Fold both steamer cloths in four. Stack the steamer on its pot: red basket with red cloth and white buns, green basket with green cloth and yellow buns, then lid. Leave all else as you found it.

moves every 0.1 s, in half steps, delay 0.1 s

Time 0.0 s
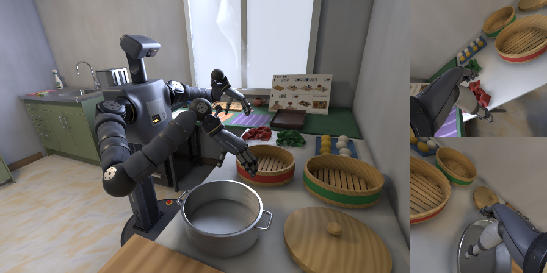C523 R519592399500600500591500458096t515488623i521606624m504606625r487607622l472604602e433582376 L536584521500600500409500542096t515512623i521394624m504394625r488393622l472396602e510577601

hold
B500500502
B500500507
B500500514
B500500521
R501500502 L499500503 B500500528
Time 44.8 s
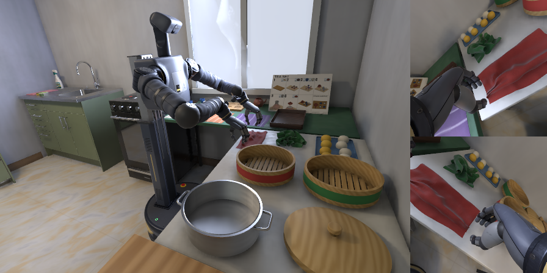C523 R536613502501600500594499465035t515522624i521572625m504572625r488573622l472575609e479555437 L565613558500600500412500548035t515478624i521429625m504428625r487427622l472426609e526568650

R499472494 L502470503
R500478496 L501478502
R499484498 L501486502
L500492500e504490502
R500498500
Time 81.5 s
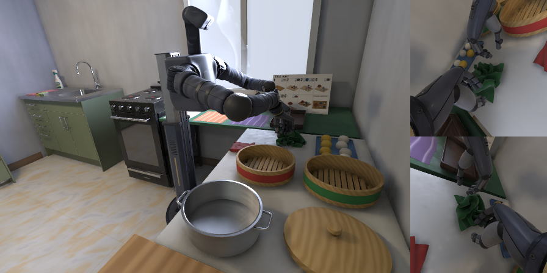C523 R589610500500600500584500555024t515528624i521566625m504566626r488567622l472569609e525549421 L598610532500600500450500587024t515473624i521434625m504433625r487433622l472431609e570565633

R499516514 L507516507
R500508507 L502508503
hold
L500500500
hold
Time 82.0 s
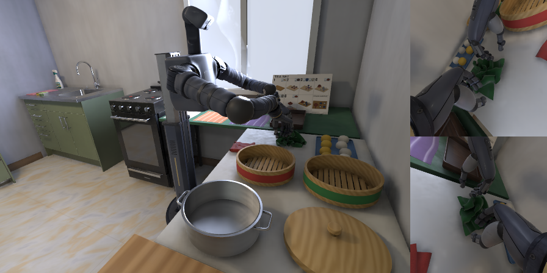C523 R589613503500600500584500555024t515528624i521566625m504566626r488567622l472569609e526551422 L599613534500600500450500587024t515473624i521434625m504434625r487433622l472431609e569565633

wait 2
R500504500 L500504500
R500508500 L500508500
R500514500 L498514501
R500518500 L498518501
R498522501 L500522500
R497526499e499508503 L500526500
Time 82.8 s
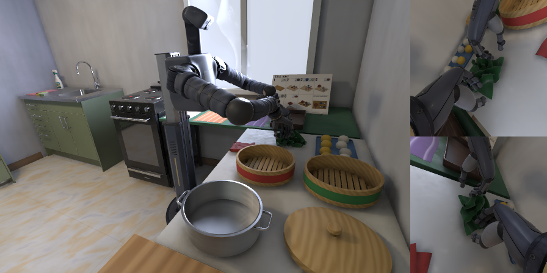C523 R589616503500600500583500555024t515528624i521566625m504566626r488567622l472569609e526553423 L599616534500600500450500587024t515473624i521434625m504434625r487433622l472431609e568566633

R497528499 L499528498
R500526500 L499526498
R500524500 L500522500
R500520500 L498520501
R500516500 L498516501
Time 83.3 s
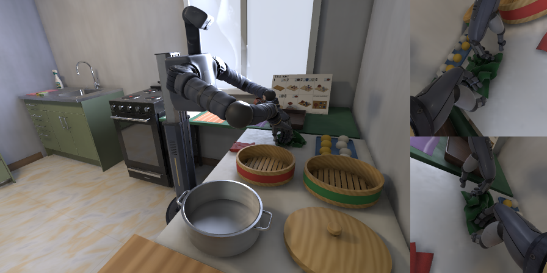C523 R589623503500600500584500555024t515528624i521566625m504566626r488567622l472569609e525556424 L599623534500600500450500587024t515473624i521434625m504434625r487433622l472431609e567569633

R500510500 L500512500
R500506500
hold
hold
hold
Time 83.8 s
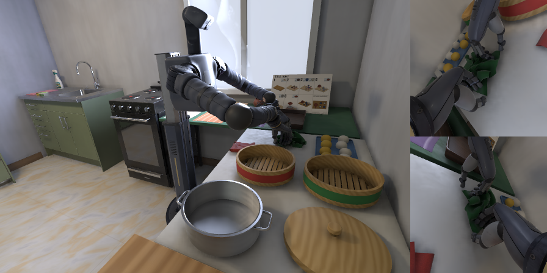C523 R589625503500600500584500555024t515528624i521566625m504566626r488567622l472569609e525557424 L599625534500600500450500587024t515473624i521434625m504434625r487433622l472431609e567569632

hold
L500500500
R499502498 L500502500
R499504498 L500506500
R500506500 L500506500
R500506500 L500504500
R498508501 L500504500
Rt500501500m500499500r500494500l500494500 Lt500499500i500499500r500505500l500505500
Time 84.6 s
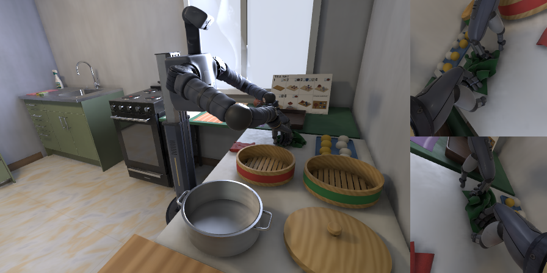C523 R589626503500600500583500555023t515528624i521566625m504566625r488567622l472569609e525558424 L599626534500600500450500587024t515473624i521434625m504434625r487433622l472431609e567570632

R497508499t500507499i500498500m500498500 L500504500t501493499i500502500m500501500
R499508498t500501500i500501500m500500501r500496500 Lt501487497i500506499m500503499
Rt501507499i500497500m500498500r500498500 L500506500t501483495i500508498m500505499l500502500
Rt501511497i500494499m500497499l500499500 Lt501487496i500507498m500505499r500502500l500502500
Lt499510503i500497502m499499501r500497500l500497500
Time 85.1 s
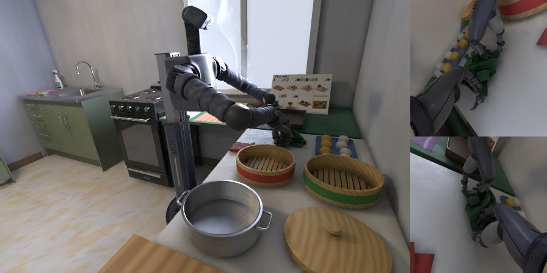C523 R589626503501600501583499555016t515533623i521564625m504563625r488561622l472563609e525558424 L599626534500600500450500587005t516459621i521440623m504438624r487438622l472436609e567570632

Rt501511496i500493498m500496499r500498500l500498500 Lt499511504i500495502r500502500l500502500
Ri500495499l500498500 L498504501t500502501i500499501m500499501r500503500l500503500
Rt500504499r500498500l500498500 Lt500504501i500498501m500500501r501500500l501500500
R500506500t500500501i500499500r500498500l500498500 L500508500i500498501r500498500l500498500
R500508500t499498502i500500501m500500501 Ll500497500
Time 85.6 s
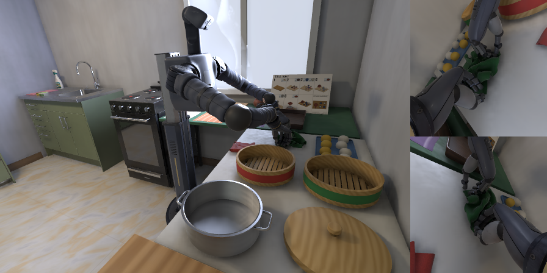C523 R589626503500600500583499555000t516545620i521557623m504559623r488559622l472561609e525558425 L599626534500600499450501587011t515465623i521440624m504438625r488439622l473437609e567570632

Rt499496502i500501501r500498500l500498500 Li501496501m500499501r500499500
Rt499495502i500502501r500498500l500498500 Lt499504501
R499508498t499495502r500498500l500498500 L499506503i501496501m500498501
Rt500495502i500503501m500501501 Lt500500501i500499500m500499500r500505500l500506500
Rt500494502r500502500l500502500 Lt501493498i500503499m500502499
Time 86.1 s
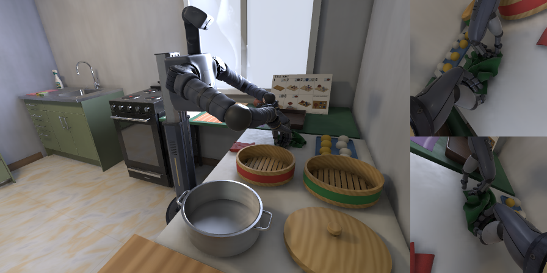C523 R589626503501600501583499555000t516542622i520556623m504558624r488556622l472558609e525558425 L599626534500600499450501587015t515468624i521438625m504438625r488437622l472435609e567570632

Rt499492503i501504502m500502502r500505500l500504500 L500508500t501486496i499506498m500504499
R499508498t499492502l501505500 Lt502483494i499508498m500505499r500502500
Rt499492502m500503501
Rt500492502i500504501m500503501 Lt501494498i500504499r500502500l500501500
R499508498t500492502m500503501 Lt499513504i501495502m500496502r500497500l500496500
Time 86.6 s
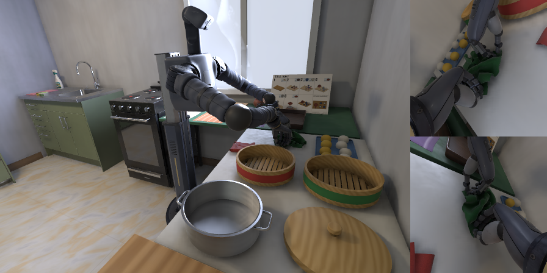C523 R589626503501600501583499555007t515537623i521558625m504559625r488560622l473563609e525558425 L599626534500600500450500587000t516454620i520444623m504443623r487443622l472441609e567570632

Rt500492502i500504501m500503501 L500506500
Rt501500500i500499500m500501500r500495500l500494500 L500508500t499508503i500495502m500497502r500502500l500502500
R498508497t501508498i500495499m500498500 Lt500497500i500499501m500500501
Rt502515495i499491497m500496498 L499508503t501489497i500502499m500502499
Rt502515494i499492497m500495498 L501506502t502485495i500505498m500503499
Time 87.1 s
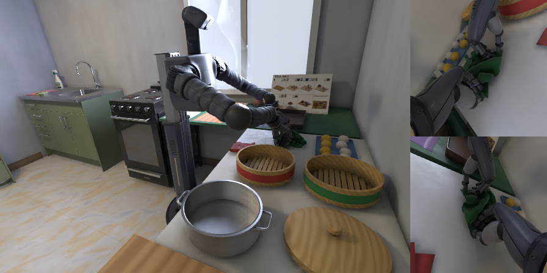C523 R589626503500600500583500555004t515539623i521558625m504559625r488556622l473558609e525558424 L599626534500600499450501587003t515461623i521443624m504442624r487444622l472442609e566570632

Ri500494498r500499500 Li500505498m500503499l500501500
Rt501506498m500498500 L498506501t501492497
R500506500 Lm500502500r500501500
R500500500t501507498r500499500l500499500 L500500500t499509503i500499502m500499502r500498500l500498500
R500500500i499494498m500499500r500498500
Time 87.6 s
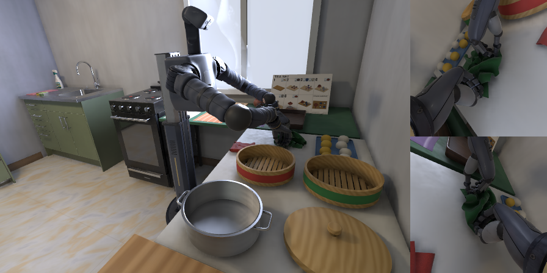C523 R589626503500600500584500555000t515546621i521555624m504555623r488555622l473557609e525558424 L599626534500600500450500587000t516454621i521444623m504445624r487445622l472443609e567570632

Rt501507497m500498500l500498500 L502502499500500500500t500506502i500496501m500498501r500501500l500501500
Rt502507497 Lt501494499i500500499m500501500r500503500l500503500
Lt502486495i500504498m500503499
Rt502506498 Lt502486495
Rt501504499i500494499r500499500 Lt499508502i500498501m500497501r500499500l501499500
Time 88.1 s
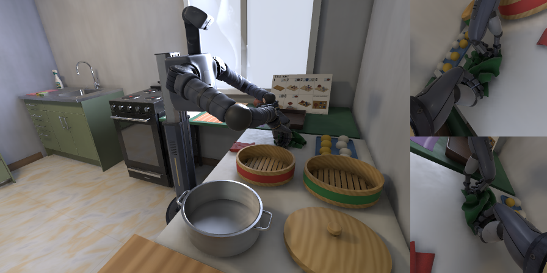C523 R589626503500600500584500555000t515547621i521555624m504554624r488553622l473555609e525558424 L599626533500600500450500587000t516454622i521444624m504447624r487446622l472444609e567570632

Rt501503499i500495499m500501500 Li500499502m500496502r500496500l501496500
R500498500t501501500i500496499l500499500 L498498501m500495502l500496500
R500494500t501499501i500498499m500501501 L499494503t500504501i500498502
R500488500t500497501i500499499r500499500 L501488502
R500482500t500497501i500499500m500501501 L500482500t500502500i500498500m500498500r500498500l500498500
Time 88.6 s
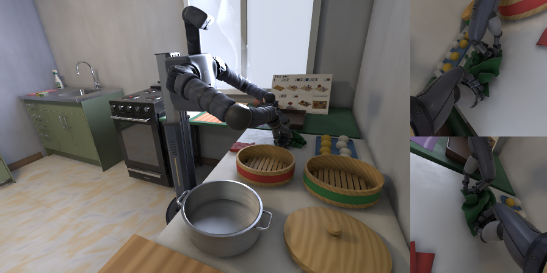C523 R589625503500600500584500555000t515544622i521555625m504555624r488552622l473554609e525558424 L599625534500600500450500587006t515463624i521443626m504442626r487443622l472441609e567569632

R500478500t500496501i500501500r500502500l500502500 L498478501m500500499
R499476498t500492502i500504501m500505501r500507500l500506500 L498476501t500504500i500496499m500497499r500496500l500496500
R498476501t500489502i500508501m500507501r500510500l500508500 L497476499t500505500i500495499m500496499r500495500l500495500
R498478501t500492501i500505500m500505500l500508500 L496476498t500505500m500496500
R499480503t500491500i500508500m500507500r500508499l500510500 L498478497t500506500i500494500m500494500r500494500l500494500
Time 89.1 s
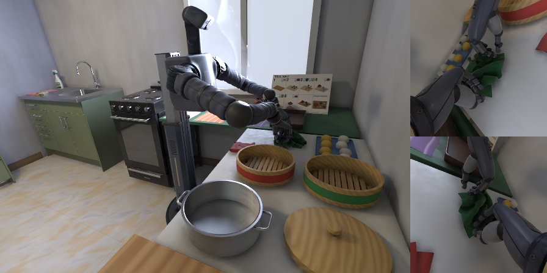C523 R589619503500600500583500555012t515534624i521561626m504561626r488559622l473560609e525555423 L599620534500600500450500587014t515468624i521438625m504438625r487438622l472435609e568567633

R501480502t500496500i500503500m500503500r500504500l500505500 L499480498t500505500
R501484502t500494500i500506500m500506500r500507500l500506500 L497486499t500505500i500495500m500495500r500495500l500496500
R500490500l500504500 L497492499
L499496498r500499500
hold
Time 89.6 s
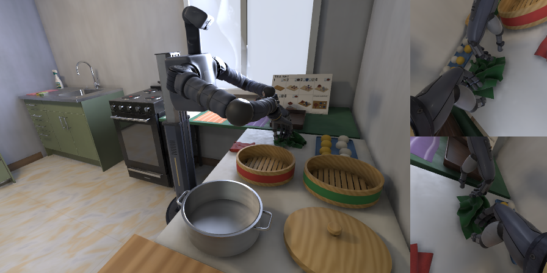C523 R589615503500600500584500555027t515526624i521568625m504568625r488568622l473570609e526553423 L598616534500600500450500587028t514474624i521432625m504432625r487431622l472430609e568566633

hold
hold
hold
R496500498 L495502503500494500500
R491502494500498500500i500499500m500499500r500499500l500499500 L490502504500488500500i500499500m500499500
R487504489500496500500 L484502505500480500500t501496499i500501500m500501500
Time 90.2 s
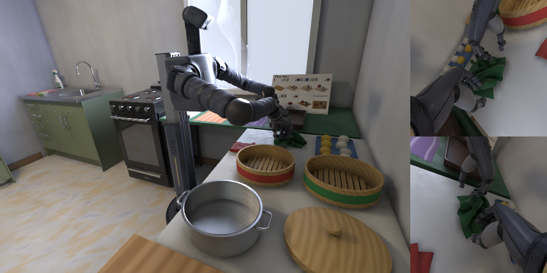C523 R588616503500600500583500555028t515526624i521568625m504568625r488569622l473571609e525553422 L597616534500600500446500584028t514475624i521431625m504431625r487431622l472430609e568567633

R484506489500496500500t500501500i500501500m500499500 L483504506500478500500t501499500r500501500
R487510489i500499500 L484510505500480500500t501496500m500501500
R490516492500498500500 L490514504500484500500t501490498i500504499m500502499
R495520496i500499500 L494520501t501485496i499507498m500503499
R499524498 L498526501t499504501i500500501m500500501
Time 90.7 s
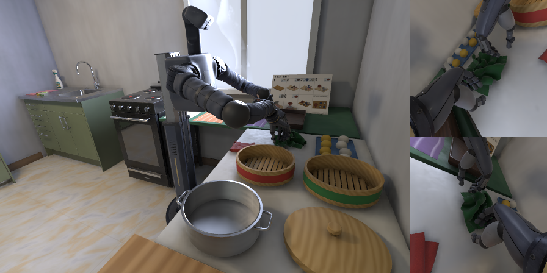C523 R585619501500600500582500557026t515527624i521567625m504567625r488568622l473570609e522554420 L594619535500600499434500575014t516464622i521436624m504434624r487432622l472430609e565571634

R500526500 L500528500t499510502m500499501
R500526500e500508504 L500526500
R500522500 L498522501
R500516500 L500516500
L500508500
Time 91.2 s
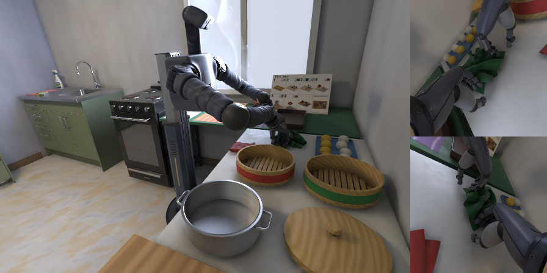C523 R585625500500600500582500557026t515527624i521567625m504567625r488568622l473570609e522557421 L594625535500600500434500575026t515474624i521433626m504433625r487432622l472430609e563573633

hold
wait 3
R500502500 L500502500
hold
R500504500 L499502498
R499504498 L498502501
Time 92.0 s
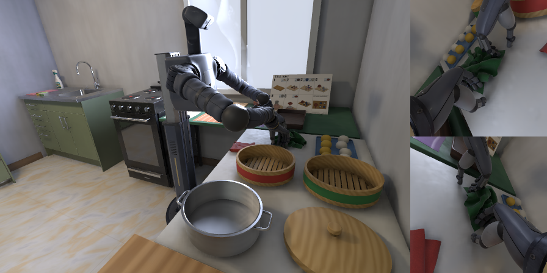C523 R585626501500600500582500557026t515527624i521567625m504567625r488568622l473570609e522557421 L594626535500600500434500575026t515474624i521433626m504433625r487432622l472430609e563573633

R495504496 L496504505
R491504494 L494502509
R488502491 L490504511
R485502491 L488504512i500500499
R485504488 L489502513
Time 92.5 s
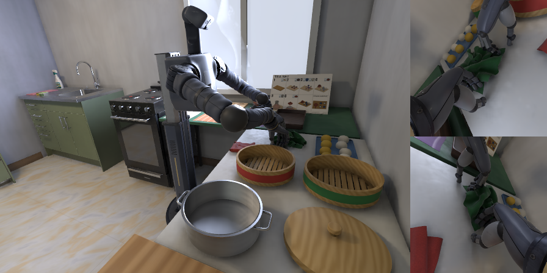C523 R583626499500600500582500557026t515527624i521567625m504567625r488568622l473570609e520558420 L593626537500600499434501575026t515474624i521433626m504433625r487432622l472430609e562572635

R487502489 L489502513
R487502489 L489502513
R487502489 L488502512
R488504491i500500501 L490502511
R490504495 L493502507i500500501
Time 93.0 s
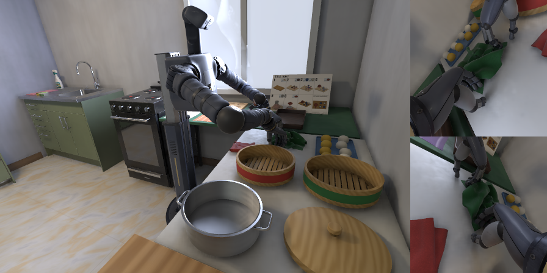C523 R580626497500600500582499557026t515527624i521567625m504567625r488568622l473570609e516557417 L590626540500600499434501575026t515474624i521433625m504433625r487432622l472430609e560570638

L498502504t500500501
R499504498
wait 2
R499502498i500499499 L500500500
R499498498 L500496500t500500499
R502492499 L500490500
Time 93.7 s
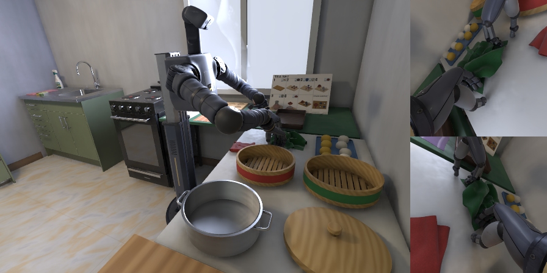C523 R579626496500600500582500557026t515527624i521567625m504567625r488568622l473570609e516557417 L589626541500600500434500575026t515474625i521433626m504433625r487432622l472430609e560570639

R503484501 L502486499
R501482502 L502484499
R502482503 L503482498
R508484505 L507482493
R512486509 L510484489
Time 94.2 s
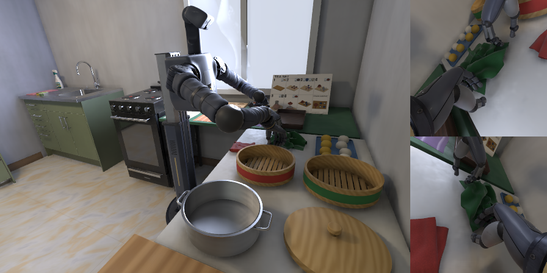C523 R579622496500600500582500557026t515527624i521567625m504567625r488568622l473570609e517555416 L590622540500600500434500575026t515474624i521433626m504433625r487432622l472430609e561569639

R515488509 L511490487
R513490511 L511492487
R511494507 L510494489
R508496505 L506496491
R504498502
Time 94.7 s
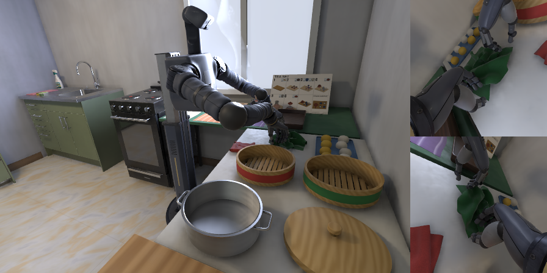C523 R583619499500600500582500557026t515527624i521567625m504567625r488568622l473570609e520554418 L592620537500600500434500575026t515474624i521433626m504433625r487432622l472430609e563570636

hold
hold
R500500500500502500500 L501500502500494500500
R500500500500506500500 L503500501500488500500
R501502502500510500500 L504500500500482500500
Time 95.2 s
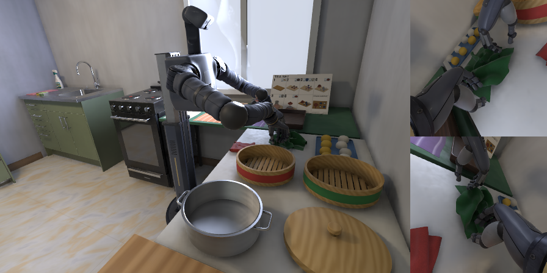C523 R583619499500600500583500556026t515527624i521567625m504567625r488568622l473570609e520555419 L593619537500600500432500573026t515474624i521433626m504433625r487432622l472430609e563571635

R503502501500514500500 L504500500502476499500
R503502498500514500500 L505504501502472499500
R503504498500514500500 L507506500500474500500
R502508499500512500500 L507506500500478500500
R503508501500510500500 L504506500502482499500
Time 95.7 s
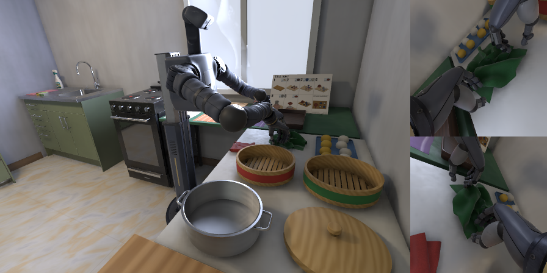C523 R584620499500600500589500546026t515527624i521567625m504567625r488568622l473570609e520558420 L594620537500600500418500557026t515474624i521433626m504433625r487432622l472430609e562576631

R503510498 L503510498
R502512499 L503512498500496500500
R503516501 L503514498
R503516501 L502516499
R503514501 L500514500
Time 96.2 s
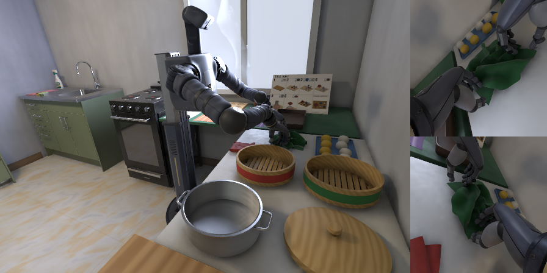C523 R585623499500600500590500543026t515527624i521567625m504567625r488568622l473570609e520560421 L595623537500600500414500551026t515474624i521433626m504433625r487432622l472430609e561578630

R501510502 L499510498
L499506498
R500502500
hold
hold
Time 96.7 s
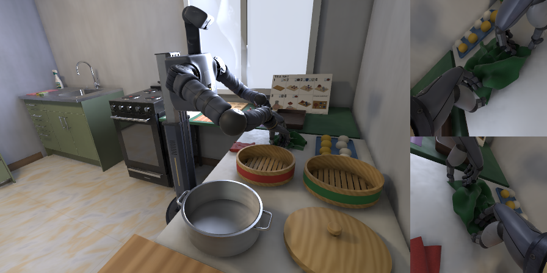C523 R585625499500600500590500543026t515527624i521567625m504567625r488568622l473570609e520561421 L595625536500600500414500551026t515474624i521433626m504433625r487432622l472430609e561579629

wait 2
R500502500 L500502500
R500504500 L500504500
R498506501i500501500 L500506500
L500506500
L500508500
Rt500501500i500499500m500499500r500498500l500498500 Lt500498500i500501499m500502500r500502500l500502500
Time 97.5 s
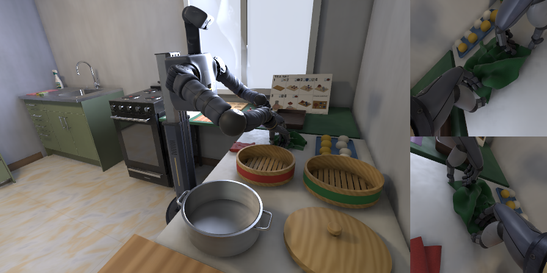C523 R585626499500600500590500543025t515527624i521567625m504567625r488568622l473570609e519562422 L595626536501600500414501551026t515474624i521433626m504433625r487432622l472430609e561579629

R500506500t501507499i500498500r500494500l500495500 Lt501494499i500504499r500507500l500507500
Rt501513497i500495499m500497500l500495500 Lt501487497i500508498m500503499
Rt502517495i500492498m500496499l500496500 Lt502482495i499510498m500504499
R499504498t501515495i500492498m500496499r500498500l500497500 L500504500t502483495i499510498m500504499r500502500l500503500
Rt501511496i500494498m500496499r500498500 Lt501488496i500508498m500504499r500502500
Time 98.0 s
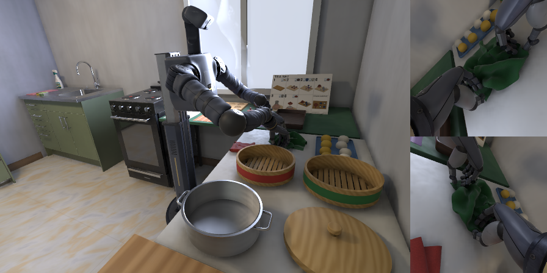C523 R585626499500600500590500543006t516541621i521561624m504563624r488562622l472564609e519562422 L595626536501600500414501551004t516459620i521442623m504438624r487439622l472437609e561579629

R499504498t500504499i500497499r500498500l500498500 L498504501t498513505i501492503m500498502r500497500l500497500
Rt500501500i500498500r500498500l500498500 Li501490503
R500500500t500499501m500500501r500498500 L500500500i500488503m500496502
Rm500499501l500498500 Lt500507502i500490502m500497502
Rt500501500r500498500 Lt500506501i500492501m500497501
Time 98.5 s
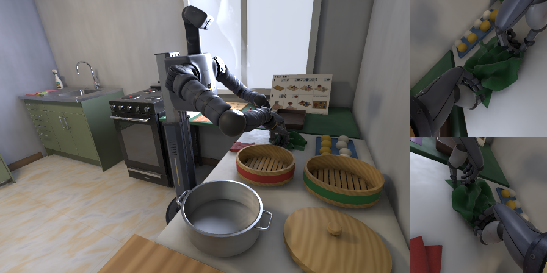C523 R585626499500600500590500543001t517544620i521559624m504561624r488559622l472561609e519562422 L595626536501600500414500551015t515467624i521437625m504437625r487436622l472434609e561579629

Ri500497500l500498500
Rm500499500r500498500 Lt500505501
Rt499500501i500498500
Rt499497501i499500500l500499500 Lt500505501i500498501
Rt499496502i500501500m500500501r500499500
Rt500498501i500499500l500499500 Lt500505500i500500501
Rt500506498i500497499m500498500 Lm499500500
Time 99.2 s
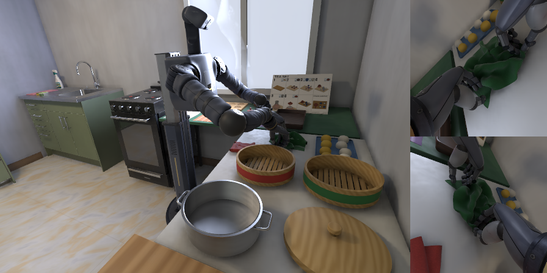C523 R585626499500600500590500543003t516540623i521558624m504559624r488557622l472559609e519562422 L595626536501600500414501551021t515470625i521433626m504435626r487436622l472434609e561579629

R500504500t501514495i500493498m500496499r500499500l500499500 Li501500500
Rt501511496l500499500 Lt501500500i500501500m500501500
Rt501508497i500495499m500498500r500498500l500499500 Lt500497500i500501499
Rt500506498i499496499l500499500
Rt501509496i499494498m500498499 Lt500497500i500502499
Rt501514494i499492497m500496499l500499500 Lt500498500
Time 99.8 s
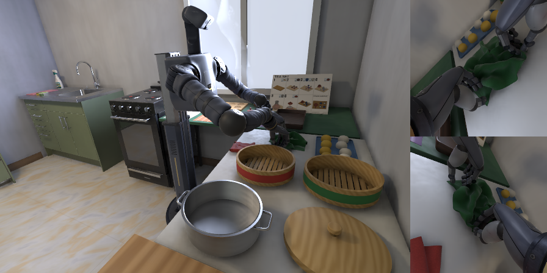C523 R585626499500600500590500543000t516543622i520557624m504557624r488554622l472557609e519562422 L595626536501600500414500551020t515471625i521436625m504436625r487436622l472434609e561579629

Rt502518492i500489496m501495498
Rt503522490i500487495m501494498
Rt503523489r500499500 Lm500501500
R500506500i499486494m500493497l501499500
hold
R500504500r500499500l500499500 Lt500498499
Ri498485494l500499500
Rt502522488 Lt500499500m500499500
hold
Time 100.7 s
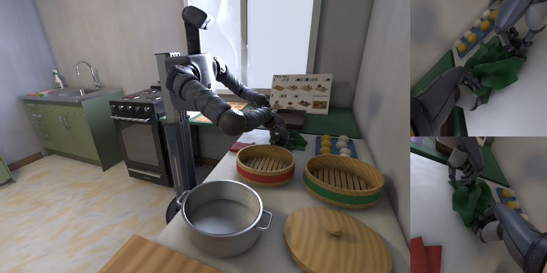C523 R585626499500600500590500543000t516545622i521557625m504556624r488553622l473554609e519562422 L595626536500600500414500551017t515469624i521437625m504437625r487436622l472434609e561579629

hold
Rt502522489 Lt500501500
Lt500502500
Rm501493498 Lt500501500l500501500
L500498500t500498500r500505500l500505500
L500488500t500494499i500502500m500501500
Rm500493497r500499500l500499500 L500484500t500495499r500503500
Rt502522488i499483493 L500490500501500502500t500500499i500501500m500501500r500498500l500498500
L498496501502500503500t500507501i500497500m500497500r500494500l500494500
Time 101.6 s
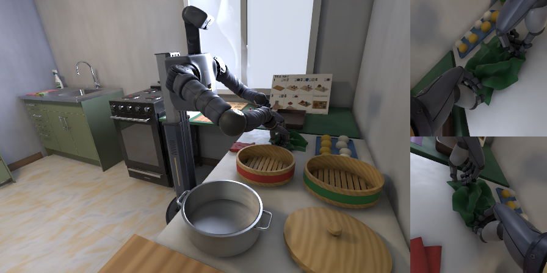C523 R585626499500600500590500543000t517545622i521558625m504554624r488552622l472554609e519562422 L595624536500600500414500551012t515464623i521438625m504437625r487441622l472439609e561579629

L498498501503500505500t500506501i500498500m500499500r500496500l500495500
Rt501522489 L497500499504500507500t500507501i500495500m500495500r500494500l501494500
L499500498505500509500t500502500i500499500m500499500r500498500l501498500
L499500498504500507500t500505500i500495500m500495500r500495500l500495500
L499500498501500506500m500497500l500497500
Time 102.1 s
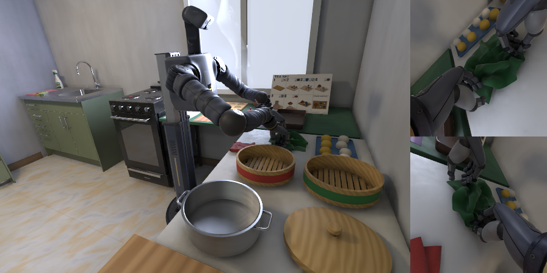C523 R585626499500600500590500543000t518546622i523558625m504553624r488552622l472553609e519562422 L594624537494600504414493551023t515472624i521434625m504434625r487433622l473431609e563579627

L500506500
Rr500499500 L501512502
L500514500
hold
hold
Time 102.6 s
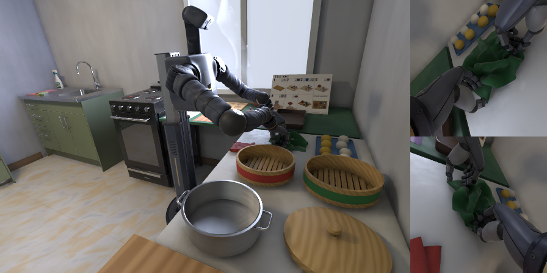C523 R585626499500600500590500543000t518546622i523558625m504553624r488551622l472553609e519562422 L594626537492600504414491551030t515475624i521431625m504431625r487430622l473429609e563579627

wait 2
L498504501i500500501
L498506501
hold
L500508500
Li500502500r500502500l500501500
Lt500498500r500507500l500506500
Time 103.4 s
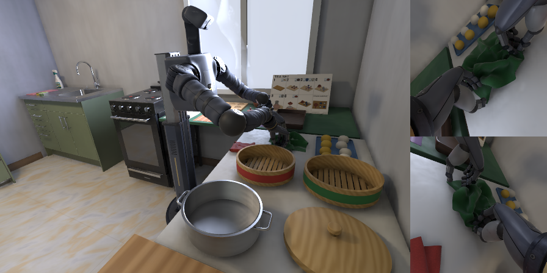C523 R585626499500600500590500543000t518546622i523558625m504553624r488551622l472553609e519562422 L594625536493600503414492551029t515476624i521432626m504431625r487430622l473429609e563579627

Lt501491499i500505499m500502500
L499508503t500497500i500502500m500501500r500504500
L499508503t501492498i500505499m500503499r500502500l500503500
Lt500501500i500499500m500500501
L499508503t500494499i500503499m500501500r500502500
